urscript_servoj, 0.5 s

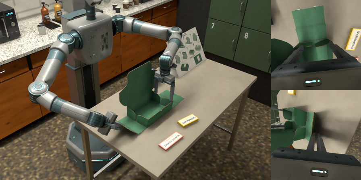R joints 68 59 -85 86 127 -60 -171, 604 -284 34, 0 72 -70, 0 -70 -72, 9. L joints 87 25 -93 93 86 -86 -22, 632 89 89, 2 0 -100, 100 0 2, 116. Torso joints 719. Base. Camera 1486 -1126 1155, -55 61 -57, 73 68 1
servoj([1.1939, 1.0311, -1.4860, 1.5063, 2.2089, -1.0491, -2.9803]) # right
rq_move(236) # right
servoj([1.5228, 0.4377, -1.6235, 1.6260, 1.5078, -1.4933, -0.3758]) # left
rq_move(24) # left
set_torso([0.719])
set_base([0.000, 0.000, 0.0000])

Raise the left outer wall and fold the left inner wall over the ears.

servoj([1.2322, 0.9997, -1.4570, 1.6432, 2.1779, -0.9933, -2.8098]) # right
rq_move(144) # right
servoj([1.4998, 0.4339, -1.6339, 1.6168, 1.5038, -1.4772, -0.3873]) # left
rq_move(22) # left
set_torso([0.718])
set_base([0.000, 0.000, 0.0018])
